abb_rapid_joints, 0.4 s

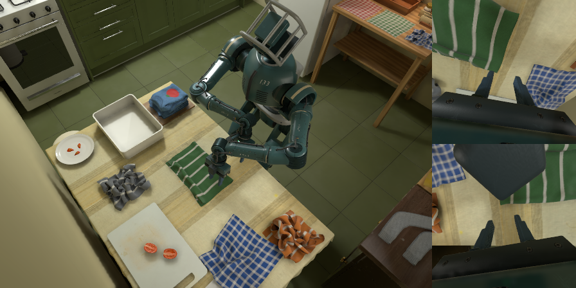R joints 81 -13 -85 91 64 -95 91, 357 176 915, 29 10 -95, 19 -98 -5, 44. L joints 101 42 -107 99 84 -79 -112, 511 209 907, 18 10 -98, -19 98 7, 44. Torso joints 347. Base. Camera 942 760 2180, -35 -45 -82, -79 61 1
T_ROB_R: MoveAbsJ [81.2,-12.9,-85.0,91.1,63.6,-94.7,90.8], vmax, fine, tool0;
T_ROB_R: g_MoveTo 44.3;
T_ROB_L: MoveAbsJ [100.9,41.6,-106.6,99.1,84.5,-78.9,-111.6], vmax, fine, tool0;
T_ROB_L: g_MoveTo 43.5;
Set_torso [347.2];
Set_base [0.0,0.0,0.0];

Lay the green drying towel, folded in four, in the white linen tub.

T_ROB_R: MoveAbsJ [81.2,-12.8,-85.0,91.2,63.6,-94.7,90.8], vmax, fine, tool0;
T_ROB_L: MoveAbsJ [100.9,41.5,-106.6,99.1,84.5,-78.9,-111.6], vmax, fine, tool0;
Set_base [12.9,-49.3,-0.9];
